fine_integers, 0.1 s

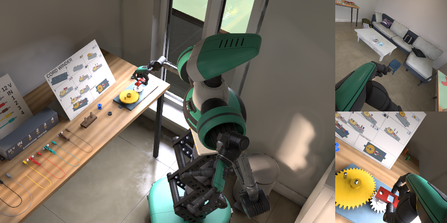R 235 -580 75, 10 6 -99, 72 -69 3, 13, tips 17 27 107, 17 65 108, 6 45 63, -10 43 56, -22 41 51. L 221 502 569, 85 -1 -53, 8 -98 15, 96, tips 15 12 123, 21 -106 124, 4 -106 125, -13 -107 122, -28 -104 102. Base. Camera 497 1119 1613, -18 -67 -72, -98 18 8
23529,-57999,7495,-28674,-12284,-1747,1343,1650,2689,10691,1734,6545,10826,606,4518,6285,-993,4313,5572,-2169,4148,5127,22139,50208,56906,26595,2206,14677,9600,1508,1198,12309,2111,-10564,12424,396,-10618,12530,-1256,-10691,12154,-2808,-10439,10221,0,0,0

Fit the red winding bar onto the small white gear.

23682,-57956,7449,-28713,-12149,-1813,0,1633,3186,10473,1878,5817,10538,607,4440,6252,-1004,4336,5531,-2106,4059,5209,22153,50198,56897,26596,2207,14674,9600,1506,1196,12310,2112,-10562,12425,396,-10616,12531,-1257,-10691,12154,-2809,-10438,10222,0,25,0
